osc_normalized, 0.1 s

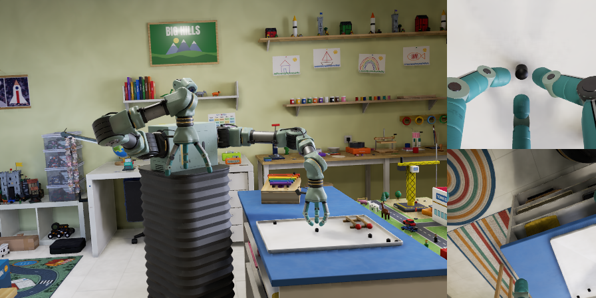R 443 -275 331, 0 0 -100, 0 100 0, 142, tips 0 -82 147, 71 41 147, -71 41 147. L 576 263 46, 0 0 -100, -56 83 0, 26, tips 0 21 146, 18 -11 147, -18 -10 147. Base. Camera 1637 -1097 557, -77 63 -11, 64 77 -5

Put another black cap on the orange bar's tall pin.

[0.000, 0.000, 0.000, 0.000, 0.000, 0.000, -1.00, 0.000, 0.000, 0.000, 0.000, 0.000, 0.000, 0.000, 0.000, 0.000, 0.003, 0.003, -0.023, 0.000, 0.000, 0.000, 0.64, 0.000, 0.000, 0.000, 0.000, 0.000, 0.000, 0.000, 0.000, 0.000, 0.000, 0.000, 0.000]
